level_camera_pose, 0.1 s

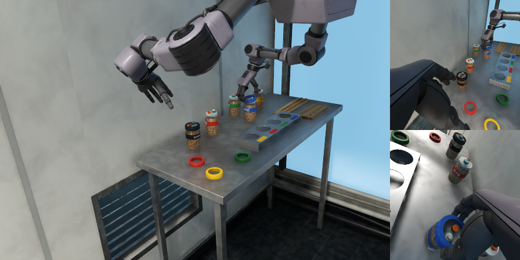R 247 558 1684, 20 98 6, -90 21 -39, 58, tips 15 11 124, 24 84 125, 5 84 125, -12 43 56, -28 40 50. L -114 366 1124, 49 87 7, 15 0 -99, 96, tips 15 12 123, 26 -105 124, 5 -106 125, -16 -106 122, -40 -102 103. Base. Camera 687, -3 39 92, 100 7 0
R562640671520598506410521461058t500500500i500500500m500500500r500500500l500500500 L472591531549587507515500401096t500500500i500500500m500500500r500500500l500500500 B500500500

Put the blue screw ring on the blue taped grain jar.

R562640671511599502409511460043t504530494i499484498m500484496
